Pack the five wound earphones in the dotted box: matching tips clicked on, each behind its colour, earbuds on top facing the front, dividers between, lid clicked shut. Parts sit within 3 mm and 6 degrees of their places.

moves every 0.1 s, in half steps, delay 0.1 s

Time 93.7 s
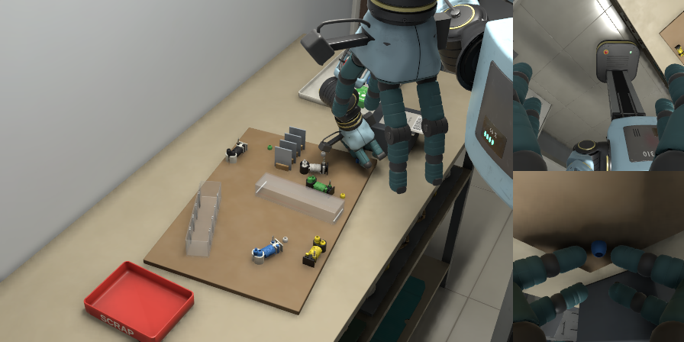C537 R568755595539591516461500592017t518484609i519517609m481517609r481483609e584640600 L531600398500600500469500595112t519566631i519434631m481434631r481566631e598583401

hold
hold
Rt500505500i500495500m500495499r500505500
hold
Rm500495500r500505500
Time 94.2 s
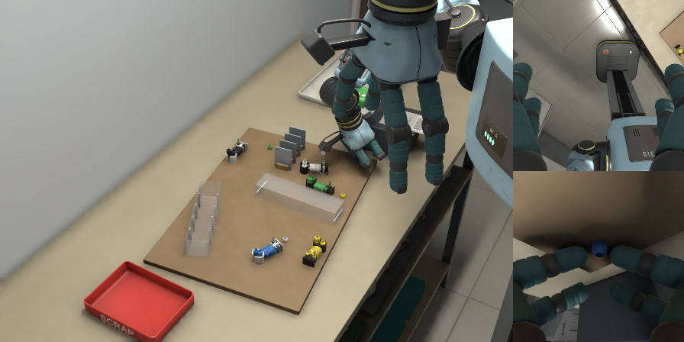C537 R567755594538591516461500592014t518485609i519515609m481515609r481485609e584640600 L531600398500600500469500595112t519566631i519434631m481434631r481566631e597583401

Rt500505500i500496500m500495500r500505500
Rt500504501i500496501m500495501r500505500
Rt500504501i500496501m500495500r500505500
Rt500499500i500501500m500495500r500505500
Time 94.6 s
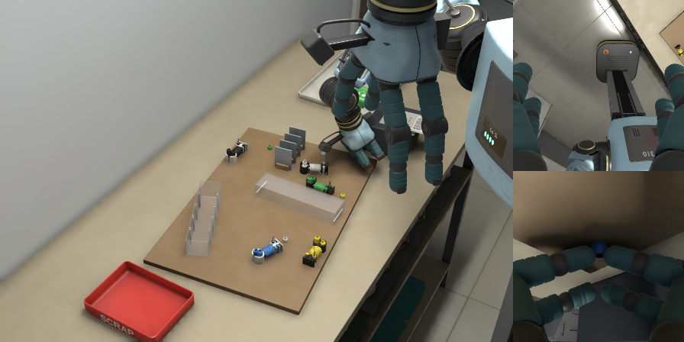C537 R567755594538591516461500592005t518490609i519512609m481509609r481491609e584640600 L531600398500600500469500595112t519566631i519434631m481434631r481566631e597583401

Rt500501500i500499500m500499500r500501500
Rt500502499i500498499m500499499r500501499
hold
R502498499
R502492499
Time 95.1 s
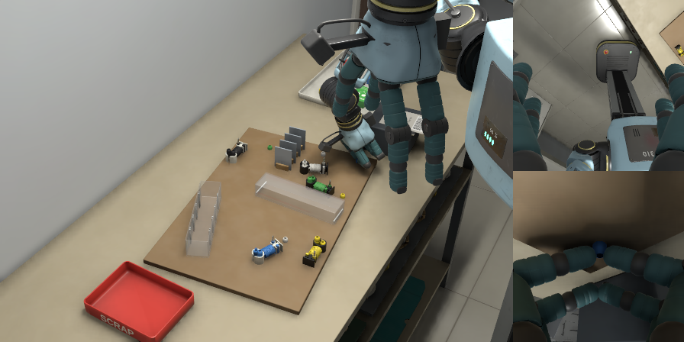C537 R567755594538591516461500592004t518491609i519511609m481507609r481493609e584640600 L531600398500600500469500595112t519566631i519434631m481434631r481566631e597583401

R502478499
R504458499e539484502
R497444492498494501500e547480501
R487438481497484503500
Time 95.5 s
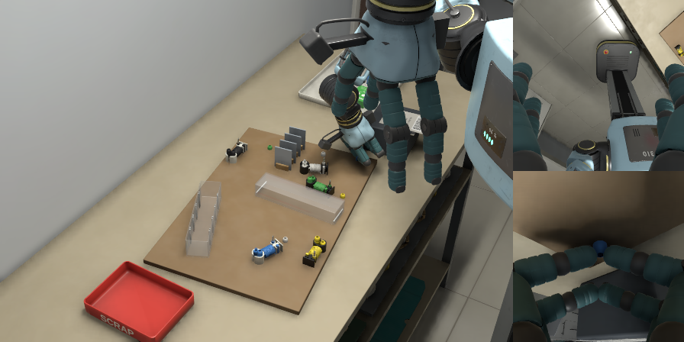C537 R567752595539591516461500592004t518491609i519511609m481507609r481493609e586638600 L531600398500600500469500595112t519566631i519434631m481434631r481566631e597583401

R465448459491468505500
R440466434486448509500
R420484413482432510500
R407496398481420513500
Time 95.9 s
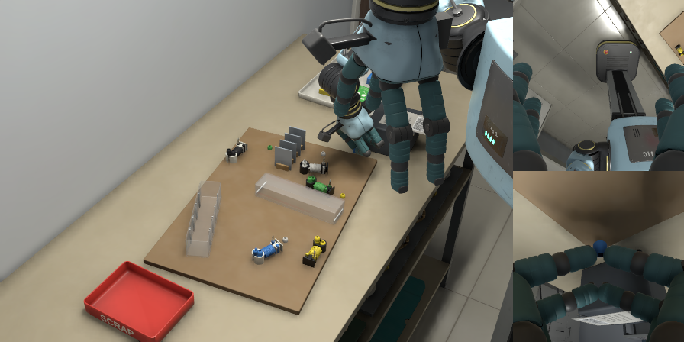C537 R563744590534592518449502586004t518491609i519511609m481507609r481493609e591636600 L531600398500600500469500595112t519566631i519434631m481434631r481566631e598583401

R400500390484416514500
R398500384486414515500
R397500381490412514500
R395500381494412513500
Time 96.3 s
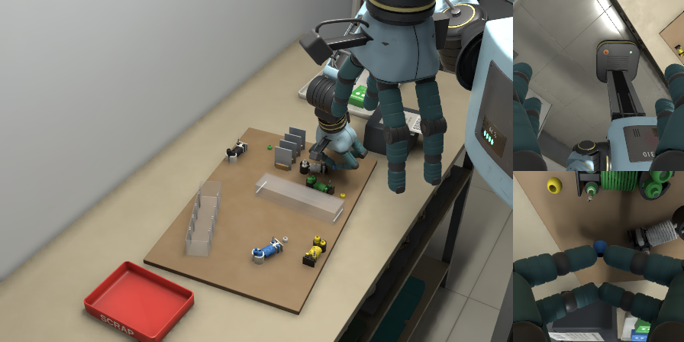C537 R547744574519596521417504555004t518491609i519511609m481507609r481493609e580640599 L531600398500600500469500595112t519566631i519434631m481434631r481566631e598583401

R394500379497412511500
R392498378500412513500
R393496375504412511500
R394496373508412512500e391540431
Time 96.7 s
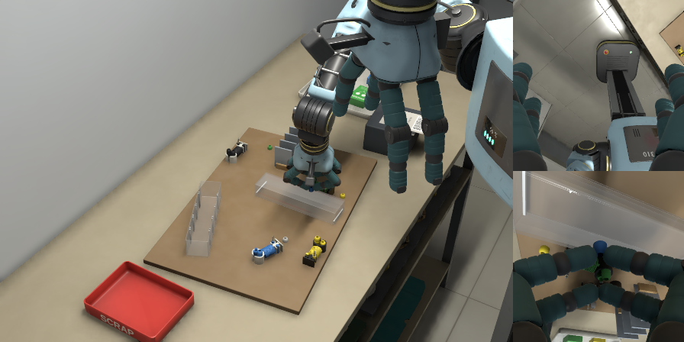C537 R529744555502597524400500510004t518491609i519511609m481507609r481493609e563648594 L531600398500600500469500595112t519566631i519434631m481434631r481566631e598583401

R396494372512414511500e391536418
R394494371516414511500e392530405
R397494374520416510500e401524398
R404498378522420508500
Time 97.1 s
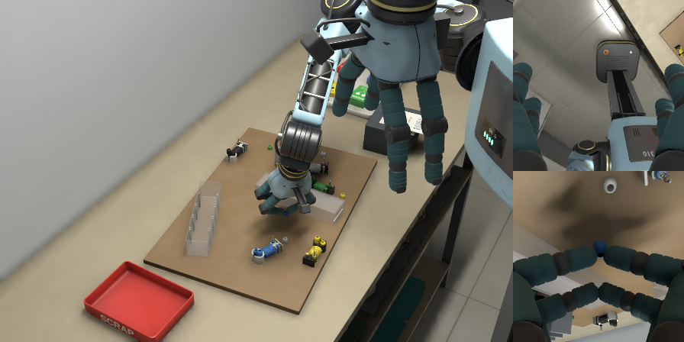C537 R512744535485595526407496463004t518491609i519511609m481507609r481493609e546654582 L531600398500600500469500595112t519566631i519434631m481434631r481566631e598583401

R420500398520432508500
R443504424515450506500
R466504454510468505500
hold
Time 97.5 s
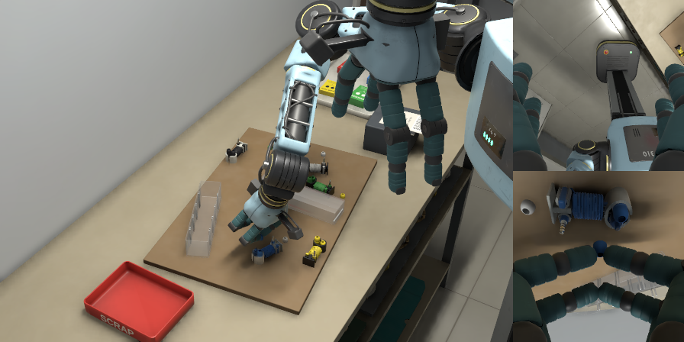C537 R498744518471592528429499430004t518491609i519511609m481507609r481493609e534657567 L531600398500600500469500595112t519566631i519434631m481434631r481566631e598583401

R496502493
hold
hold
hold
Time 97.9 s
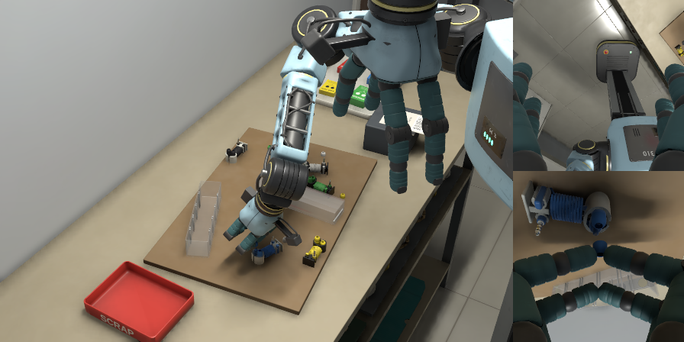C537 R495745515468591528434500425004t518491609i519511609m481507609r481493609e533658564 L531600398500600500469500595112t519566631i519434631m481434631r481566631e598583401

hold
R503502503
R504506507
R506512506t500501499i500497498m500499499
R504514505
